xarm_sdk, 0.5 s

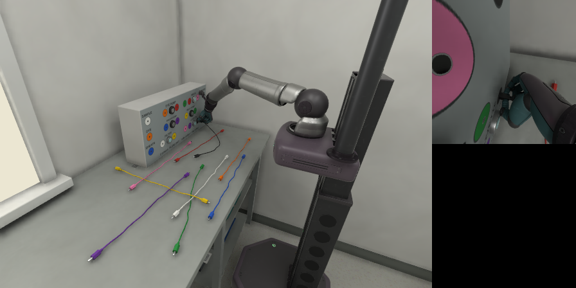R 726 -379 904, 56 32 -77, -6 -91 -41, 0, tips 14 38 104, 18 61 108, 6 45 64, -10 42 57, -22 41 51. Base. Camera 74 862 1455, 34 -82 -45, -92 -40 4
arm.set_servo_cartesian([725.8, -378.8, 904.5, -151.6, -29.5, -18.4])
arm.set_gripper_position(0)
arm.move_thumb(14.3, 37.9, 104.0)
arm.move_index(18.1, 60.8, 107.9)
arm.move_middle(6.3, 45.0, 63.6)
arm.move_ring(-9.8, 42.3, 56.7)
arm.move_little(-22.1, 41.2, 51.0)
base.move(0.0, 0.0, 0.0)

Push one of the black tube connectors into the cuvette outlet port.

arm.set_servo_cartesian([686.5, -385.1, 948.8, -156.6, -30.7, -13.1])
arm.set_gripper_position(130)
arm.move_thumb(17.7, 26.5, 106.6)
arm.move_index(17.3, 68.2, 107.3)
arm.move_middle(6.3, 43.5, 74.8)
arm.move_ring(-9.8, 40.0, 66.5)
arm.move_little(-21.3, 39.7, 58.2)
base.move(0.1, -0.1, 0.0)
